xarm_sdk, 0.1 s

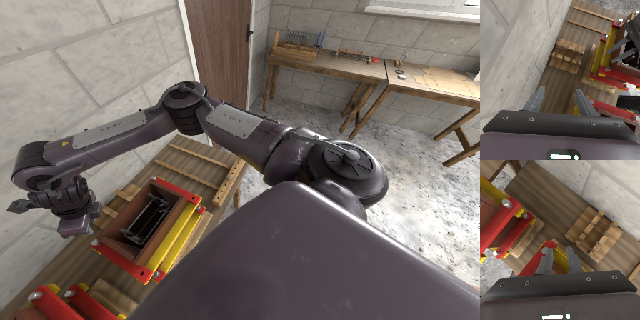R 540 136 296, 20 32 -93, 85 -52 0, 27. L 626 370 415, 25 -43 -87, -87 -50 0, 60. Base. Camera 104 -53 807, 38 -47 -80, -77 -64 1
right.set_servo_cartesian([539.7, 136.5, 296.5, 179.8, -21.8, 58.5])
right.set_gripper_position(207)
left.set_servo_cartesian([626.1, 369.8, 414.8, 180.0, -29.7, -60.0])
left.set_gripper_position(467)
base.move(0.0, 0.0, 0.0)

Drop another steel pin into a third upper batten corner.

right.set_servo_cartesian([566.6, 92.5, 306.1, 180.0, -21.3, 56.4])
right.set_gripper_position(261)
left.set_servo_cartesian([626.4, 369.1, 414.9, 180.0, -29.5, -60.0])
base.move(-0.1, 0.0, 0.0)
